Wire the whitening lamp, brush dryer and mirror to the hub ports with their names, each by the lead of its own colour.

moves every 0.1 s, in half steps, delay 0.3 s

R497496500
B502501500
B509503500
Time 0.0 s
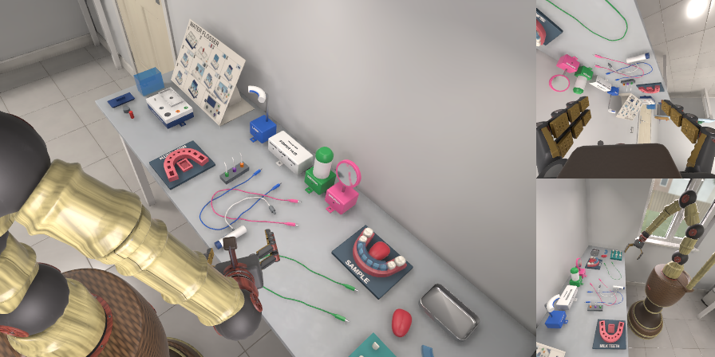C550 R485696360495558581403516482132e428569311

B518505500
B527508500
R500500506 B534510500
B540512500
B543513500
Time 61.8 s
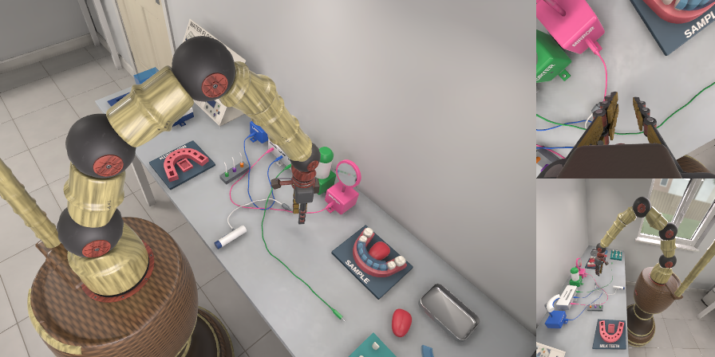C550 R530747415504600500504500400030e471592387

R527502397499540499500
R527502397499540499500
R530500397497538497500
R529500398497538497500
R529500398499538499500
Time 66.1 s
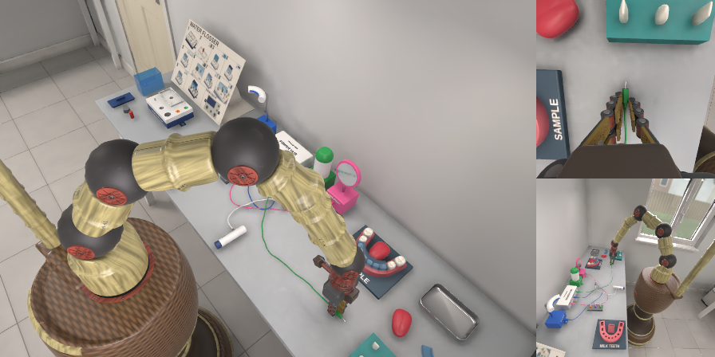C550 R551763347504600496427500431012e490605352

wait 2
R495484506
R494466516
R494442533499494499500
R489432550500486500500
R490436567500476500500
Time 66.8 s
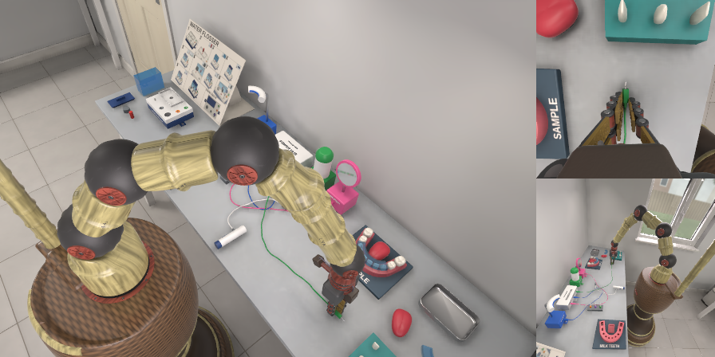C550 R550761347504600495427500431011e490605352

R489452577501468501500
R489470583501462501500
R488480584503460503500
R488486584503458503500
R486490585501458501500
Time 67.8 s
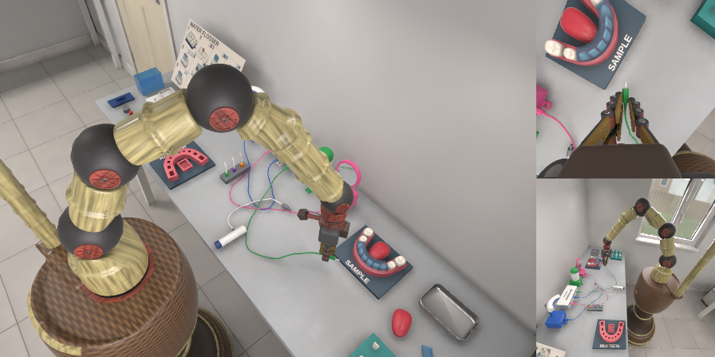C550 R546746384505600497473499404011e479594370

R473496582503460500500
R472498583501460501500
R471498582500460500500
R468498582501460499500
R465498579503460500500
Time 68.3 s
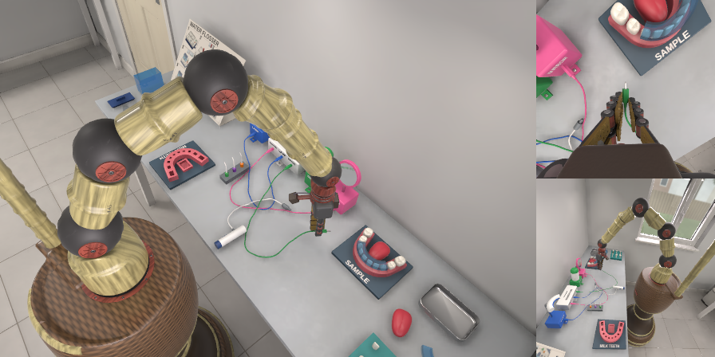C550 R541746405505600500508499400011e477594381

R462500576503460500500
R463502578501458499500
R464508581501460499500
R465514579501462499500
R473524573501468499500
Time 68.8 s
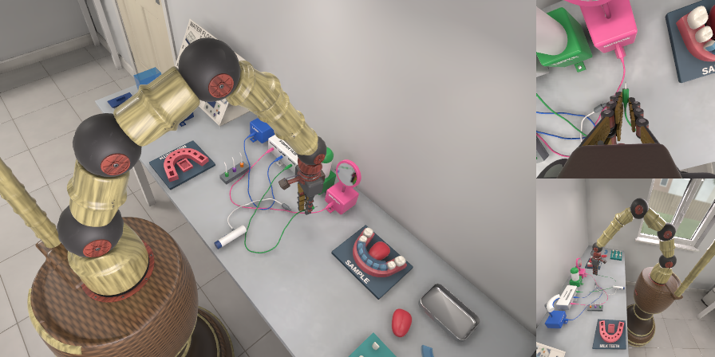C550 R533747426505600502543500410011e473595391

R486532566501476499500
R502532554501488501500
R519522545503496500500
R525510532
R522502520
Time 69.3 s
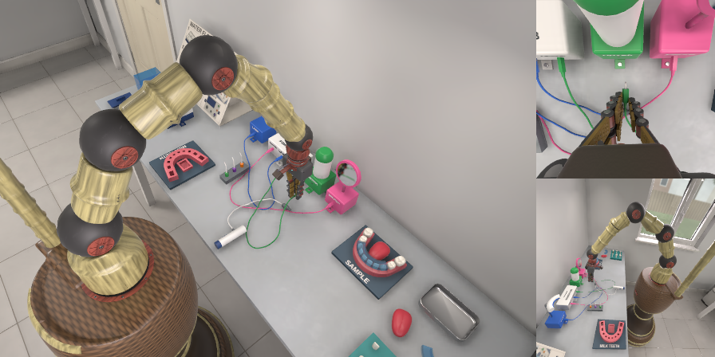C550 R527753445505600503566499425011e471600402

R513498509
hold
hold
hold
hold
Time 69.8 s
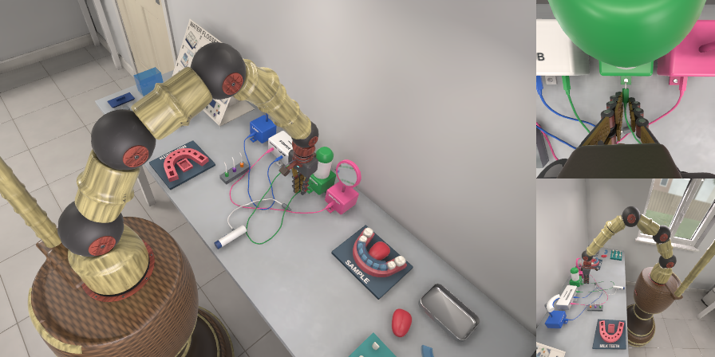C550 R533756451505600504567500425011e474606407

hold
hold
hold
R500498497
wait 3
R503494503
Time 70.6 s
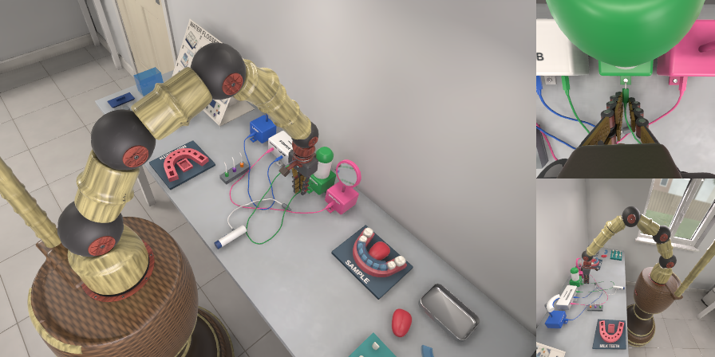C550 R533756451505600504567500425011e474606407

R507494507500498500500
R510496510
R510498510
R512496511
R515494511
R519492515501500499500
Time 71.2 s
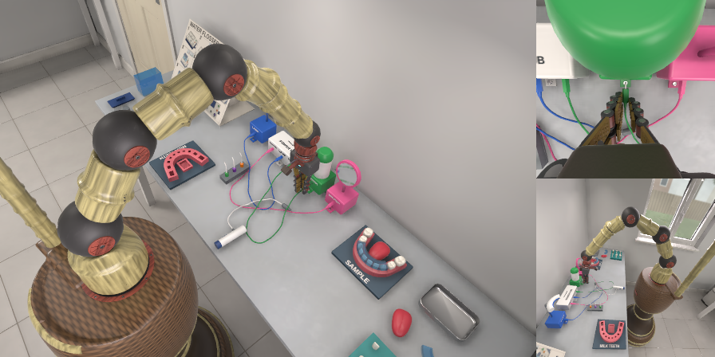C550 R534756452505600504567500426011e475607407

R525492520504500496500
R528490523
R531488526
R529488524507500493500
R522488518
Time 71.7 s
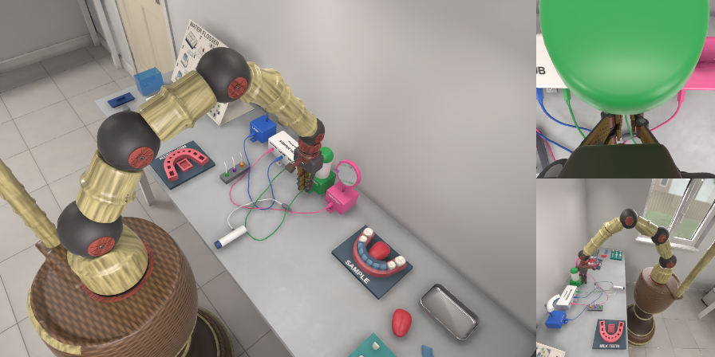C550 R537756454504600503567500426011e477610409

hold
R516486512
R506488505504500496500
R496492496503500497500
R494494495
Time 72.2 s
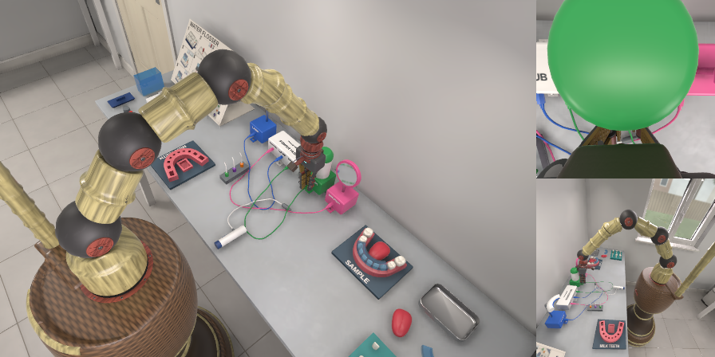C550 R539756456504600504567500426011e478611409

hold
hold
R494496495
R493498496499500501500
hold
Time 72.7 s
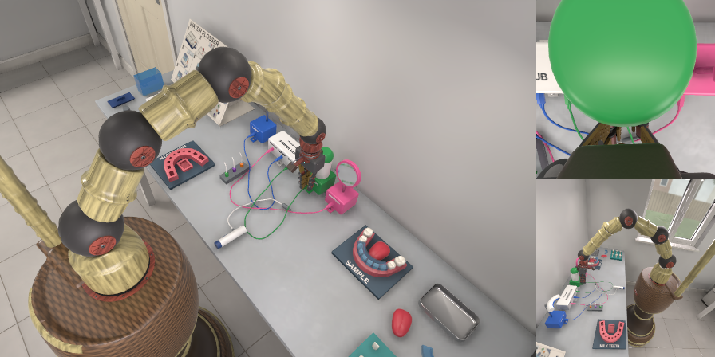C550 R538756456505600505567500426011e477609409

hold
R494498495499500501519
hold
hold
hold
hold
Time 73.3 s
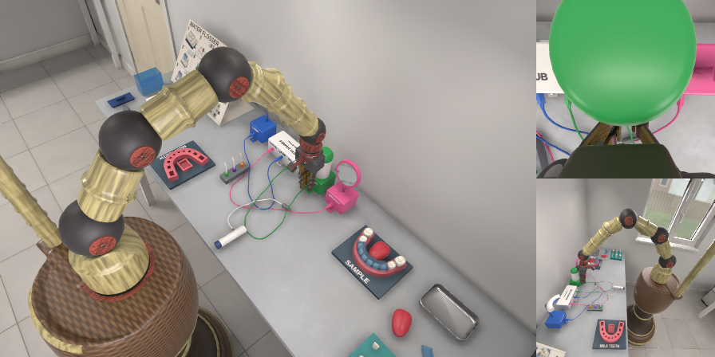C550 R538756456505600505567500426011e477609408

hold
hold
hold
hold
hold
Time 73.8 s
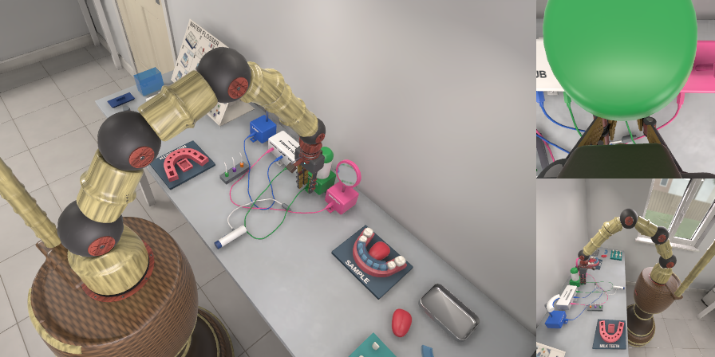C550 R538756455504600504567500426031e477609408

R490484493
R481470485
R471452478
R464440472501500499500
R461426469504502496500
R460418466508504491500
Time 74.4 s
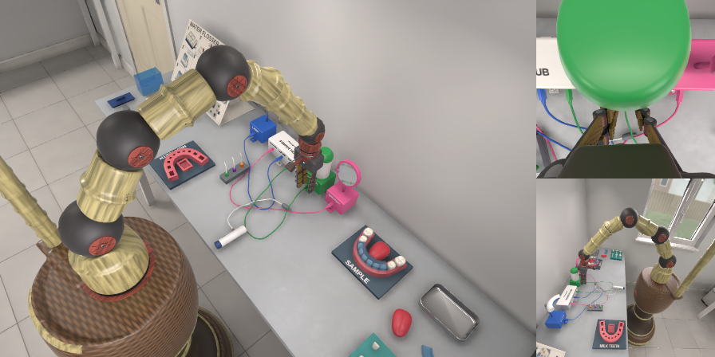C550 R537754454505600504567500426030e475607407

R460414466512504484500
R461416469515506481500
R465424473515506481500
R471436476514504485500
R480452484510502490500
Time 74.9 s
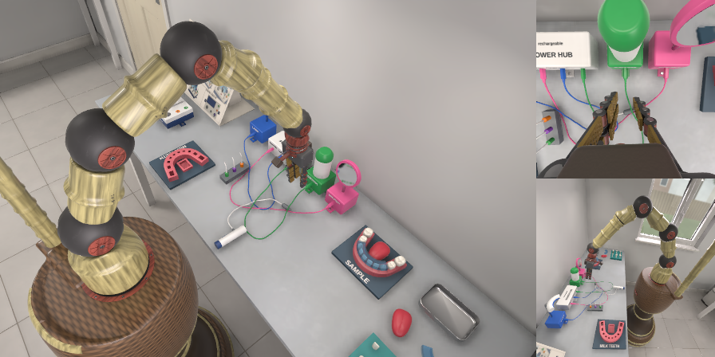C550 R527736447512599510565500424030e462589397

R487468488504502496500
R493484493
R497490497500500500500
R499496499
hold
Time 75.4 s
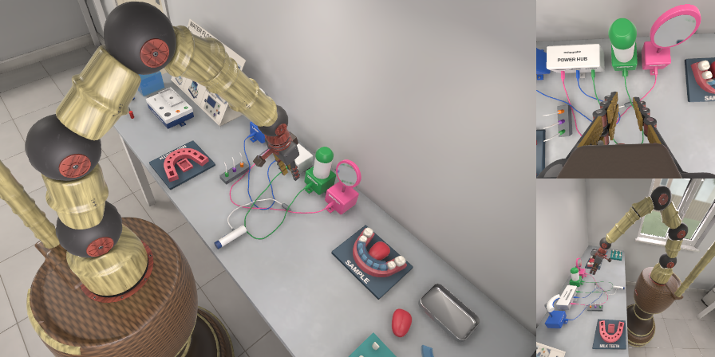C550 R521722442524595519563500422030e448577386

hold
hold
hold
hold
hold
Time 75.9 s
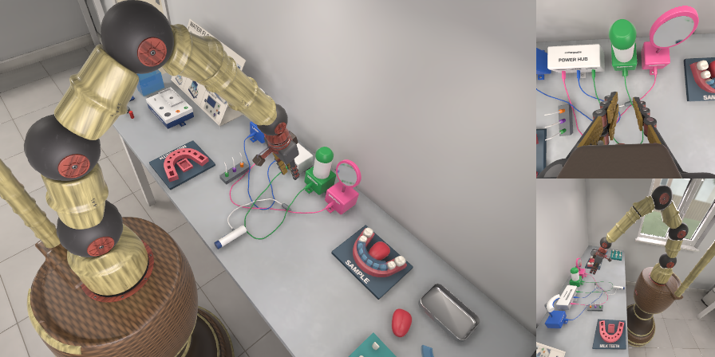C550 R521721441524595519563500422030e447577386

hold
hold
hold
hold
hold
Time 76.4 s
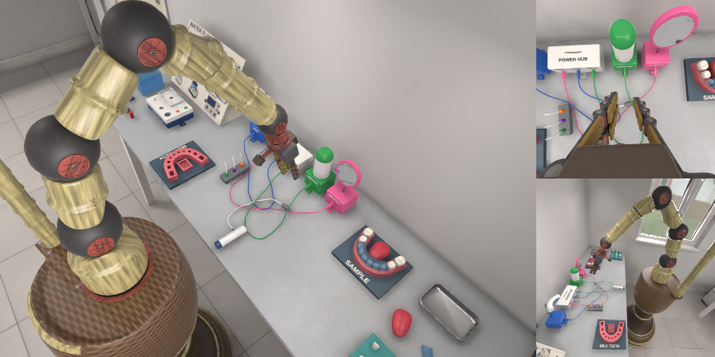C550 R521721441524595519563500422030e447577386

done
